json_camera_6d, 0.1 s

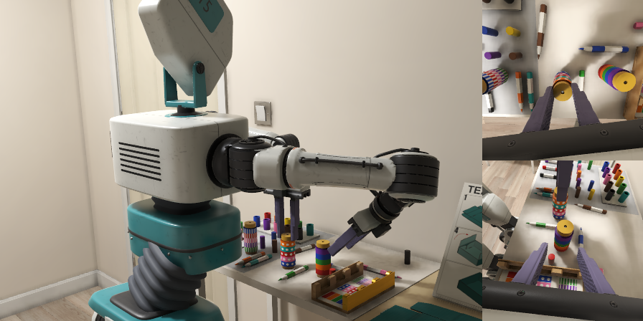R 266 229 1425, -44 61 66, 74 -17 65, 58. L 133 212 1538, 4 98 20, 78 9 -61, 35. Base. Camera 618, -4 -98 -20
{"right": {"position": [0.266, 0.229, 1.425], "rotation": [-0.504, -0.777, 0.377, 0.741, -0.165, 0.650], "gripper": 0.058}, "left": {"position": [0.133, 0.212, 1.538], "rotation": [0.619, -0.182, 0.764, 0.785, 0.093, -0.613], "gripper": 0.035}, "base": [0.000, 0.000, 0.000]}

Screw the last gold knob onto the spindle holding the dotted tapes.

{"right": {"position": [0.266, 0.229, 1.425], "rotation": [-0.505, -0.775, 0.380, 0.741, -0.164, 0.651], "gripper": 0.058}, "left": {"position": [0.133, 0.220, 1.540], "rotation": [0.892, -0.127, 0.433, 0.450, 0.161, -0.879], "gripper": 0.024}, "base": [0.000, 0.000, 0.000]}
